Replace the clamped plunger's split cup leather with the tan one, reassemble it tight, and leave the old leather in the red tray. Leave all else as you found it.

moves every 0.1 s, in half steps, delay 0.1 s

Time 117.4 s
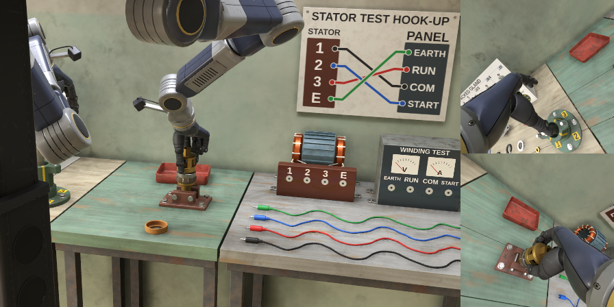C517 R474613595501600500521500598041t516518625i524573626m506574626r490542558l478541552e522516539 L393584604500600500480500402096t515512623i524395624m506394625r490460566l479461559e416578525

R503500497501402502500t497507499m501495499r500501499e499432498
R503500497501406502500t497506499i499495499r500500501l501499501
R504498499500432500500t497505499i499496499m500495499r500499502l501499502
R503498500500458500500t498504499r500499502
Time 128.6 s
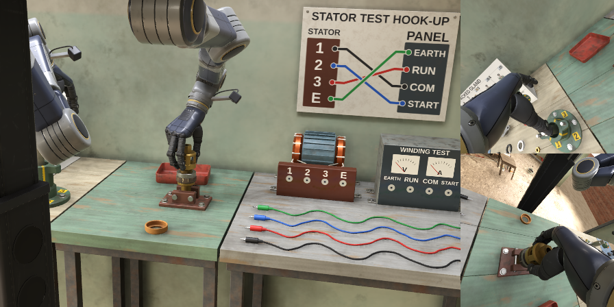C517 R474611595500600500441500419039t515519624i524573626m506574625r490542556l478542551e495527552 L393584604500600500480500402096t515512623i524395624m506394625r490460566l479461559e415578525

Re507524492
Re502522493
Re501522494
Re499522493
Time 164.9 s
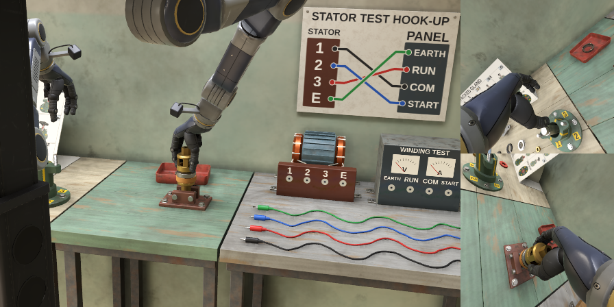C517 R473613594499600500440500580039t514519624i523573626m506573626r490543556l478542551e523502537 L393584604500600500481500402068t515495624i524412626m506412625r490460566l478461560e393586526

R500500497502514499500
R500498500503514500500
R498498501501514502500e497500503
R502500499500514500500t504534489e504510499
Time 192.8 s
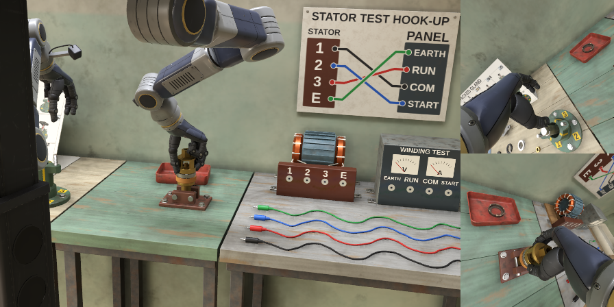C517 R474614595500600500583500556039t515519624i524572625m507573625r490543556l478542551e513525544 L393584604500600500481500402068t515495624i524412626m506412625r490460566l478461560e393586526

R499498498500608500500e426534526
R499498498502604499500e431524522
R497498497502584499500
R497496497500564500500t504531491i498485496m499485495
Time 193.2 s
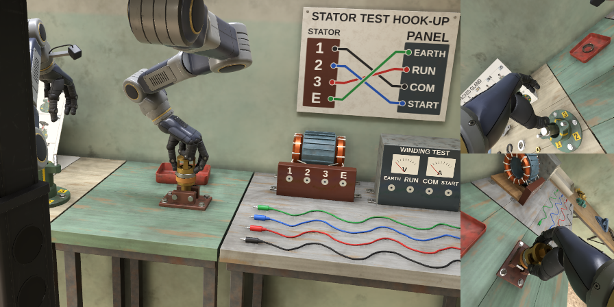C517 R474614595500600500598500480039t515519624i524572625m507573625r490543556l478542551e498533549 L393584604500600500481500402068t515495624i524412626m506412625r490460566l478461560e393586526

R499498498500556500500t504530491
R500498497500554500500t505534489i498483495m499482493
R499496496501554502500t506537488i498481495m499480493e472502507
R497498497501550502500
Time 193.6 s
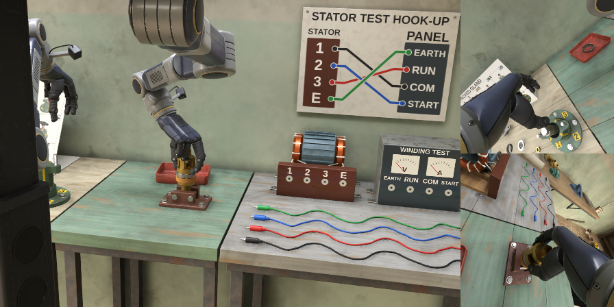C517 R474614595500600499580500441039t513519624i525572625m507574625r490543556l478542551e491537550 L393584604500600500481500402068t515495624i524412626m506412625r490460566l478461560e394586526

R497498497500530500500t508537487
R496496495500510500500i496482495m498479492
hold
Rt511537487
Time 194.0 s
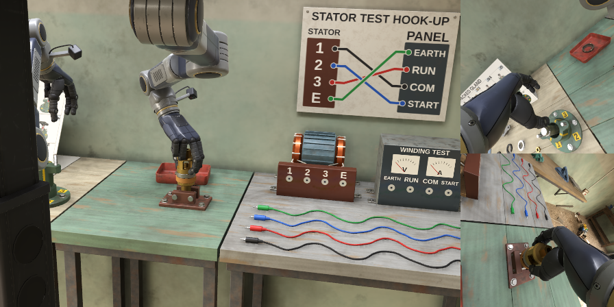C517 R474614595500600499568499427039t512519624i526572625m506574626r490543556l478542551e487537551 L393584605500600500481500402068t515495624i524412626m506412625r490460566l478461560e393586526

Rt508529492i497486496m500485494
Rt502510499i499495499m501495499
R500498497501498502500t499499500i500501500m501501500
Rt499498500i499502500m501502500
Rt499497500i499503500m500504500
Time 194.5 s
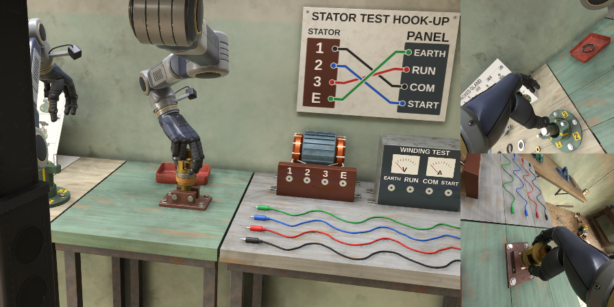C517 R474614594500600499569500427042t512517624i526574625m506575626r490543556l478542551e487537551 L393584604500600500481500402068t515495624i524412626m506412625r490460566l478461560e393586526

Rt500497499i500503500m500504500
Rt501489500i499511500m500511500r500498504l501498503
R502498499t502487500i499515500m500512500r500499503l500499503
R502496499502496499500t503490501i498511500r500498507l501498505
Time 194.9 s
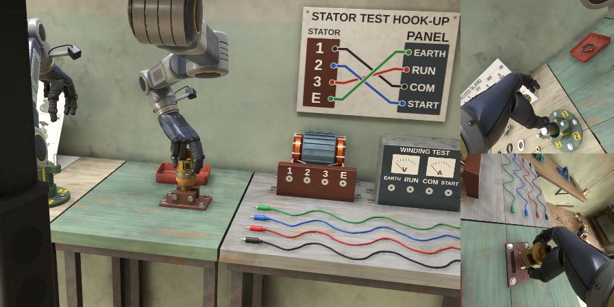C517 R473614594500600500569500427062t513508624i525585626m506585626r490542558l478541553e487537551 L393584604500600500481500402068t515495624i524412626m506412625r490460566l478461560e393586526

R500488497502484499500t502496501r500499504l500499503
R500476497500470500500t501500500
R500462497500454500500r500500502l501499503
R500452497500438500500r500500502l501499503
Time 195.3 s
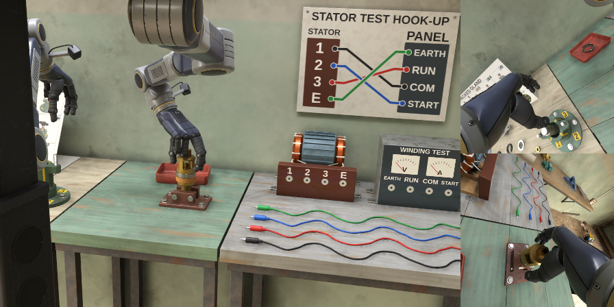C517 R473610595500600500580500440070t514504625i524589625m506589626r490541562l478540556e490536551 L393584604500600500481500402068t515495624i524412626m506412625r490460566l478461560e393586526

R502446499500426500500r500500502e549454497
R503442497500422500500r500500502l500500502e553444493
R508438491500420500500e564442484
R517440483500422500500r500499501e571442474 Le499502498
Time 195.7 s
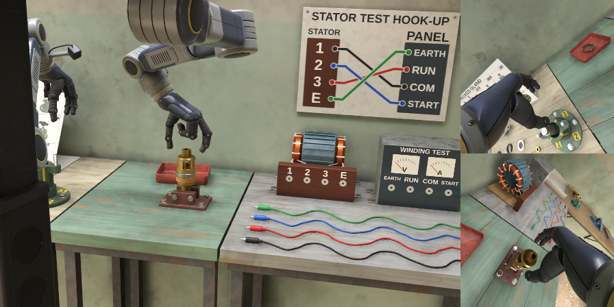C517 R474598595500600500600500493070t514504624i524589625m506589626r490541565l479539559e501526550 L393584604500600500481500402068t515495624i524412626m506412625r490460566l478461560e393586526

R544452462500436500500r500499501e589444454
R566462442500450500500e600450435
R574470436500460500500e597456422
R569472439500466500500e583458418 Le499500498
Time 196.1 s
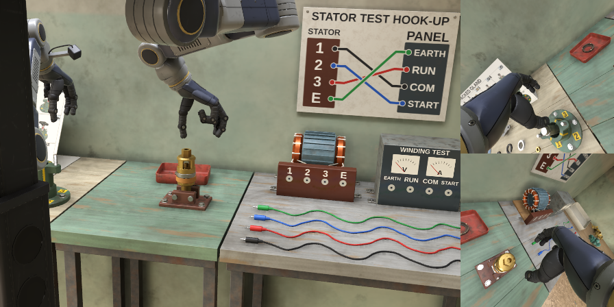C517 R487588584500600500591500542070t514504624i524589625m506589626r490540566l479539560e526511535 L393584604500600500481500402068t515495624i524412626m506412625r490460566l478461560e392586525

R560476447500470500500e564462420
R551480454499474498500e554466423
R542482463497478500500e540468432
R535484470498482501500
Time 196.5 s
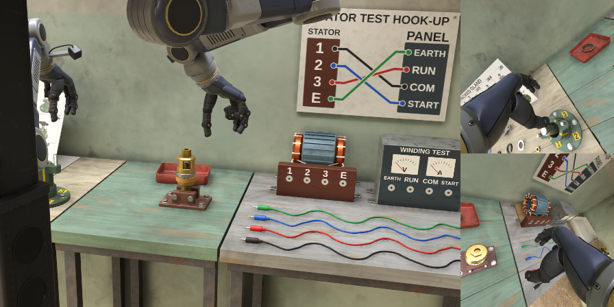C517 R498583574500600500581500558070t514504624i524589625m506589626r490540566l479539560e536505521 L393584604500600500481500402068t515495624i524412626m506412625r490460566l478461560e393587526

R527488476500488500500
R519490482502492499500
R510496490500496500500
hold
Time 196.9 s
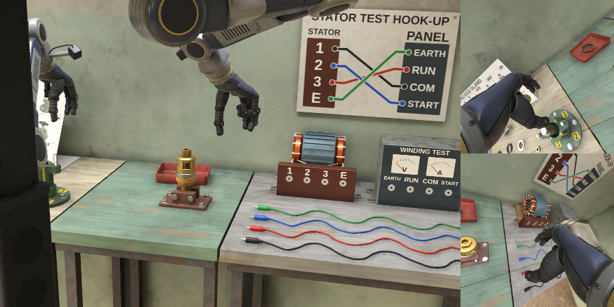C517 R504581570500600500576500565070t514504624i524589625m506589626r490540566l479539560e542501510 L393584604500600500481500402068t515495624i524412626m506412625r490460566l478461560e393586526

R497498500500500500500
R497498500
hold
hold
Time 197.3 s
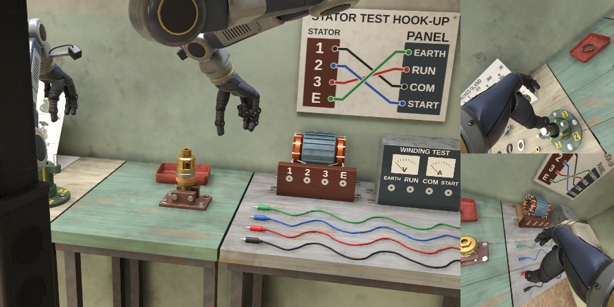C517 R504581570500600500576500565070t514504624i524589625m506589626r490540566l479539560e542501509 L393584604500600500481500402068t515495624i524412626m506412625r490460566l478461560e393586526

hold
hold
hold
hold
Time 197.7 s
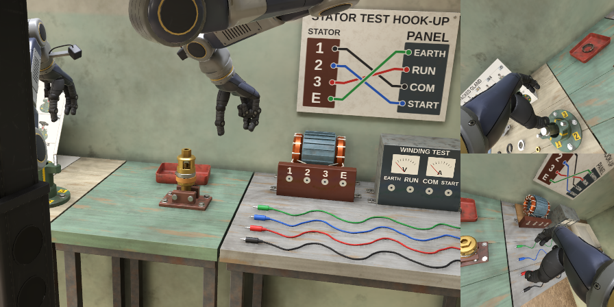C517 R504581570500600500576500565070t514504624i524589625m506589626r490540566l479539560e542501509 L393584604500600500481500402068t515495624i524412626m506412625r490460566l478461560e393586526

hold
hold
hold
hold
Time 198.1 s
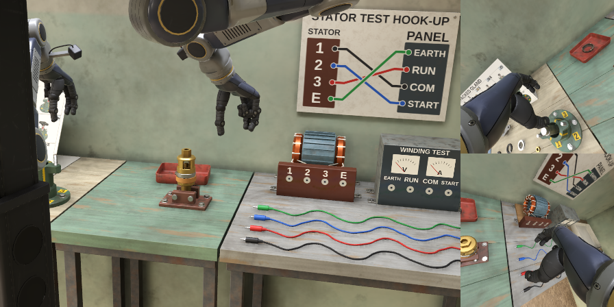C517 R504581570500600500576500565070t514504624i524589625m506589626r490540566l479539560e542501509 L393584604500600500481500402068t515495624i524412626m506412625r490460566l478461560e393586526

done
